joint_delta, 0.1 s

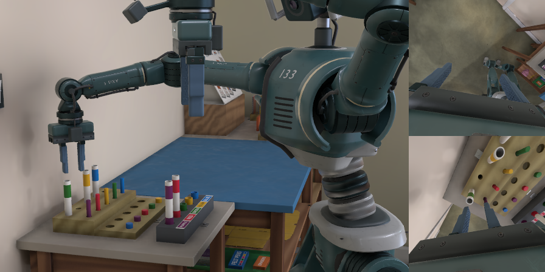R joints 97 34 -109 53 -75 81 -97, 604 -322 167, -1 1 -100, -92 -39 1, 33. L joints -3 124 23 97 127 -101 19, 358 402 436, 0 0 -100, 0 -100 0, 110. Torso joints 425. Base. Camera 451 1312 563, -12 -97 -19, -99 12 -1

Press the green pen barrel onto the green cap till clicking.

R469458505411502492456500 B500500500
